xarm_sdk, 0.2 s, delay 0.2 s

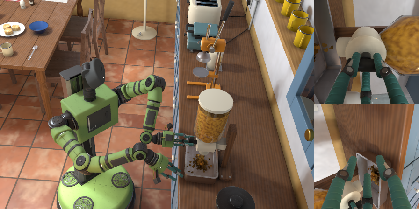R 683 58 152, 60 52 -60, -7 -72 -69, 41. L 591 242 177, 71 70 0, -32 32 89, 28. Camera 1272 -708 1501, -51 52 -69, 67 74 6
right.set_servo_cartesian([683.4, 58.3, 151.6, -131.2, -23.4, -29.7])
right.set_gripper_position(338)
left.set_servo_cartesian([591.1, 241.9, 176.7, 89.8, 26.7, 134.7])
left.set_gripper_position(237)

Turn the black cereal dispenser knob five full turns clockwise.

right.set_servo_cartesian([683.5, 58.1, 151.6, -131.2, -23.3, -29.7])
left.set_servo_cartesian([592.2, 241.1, 178.3, 90.0, 0.5, 135.3])
left.set_gripper_position(0)
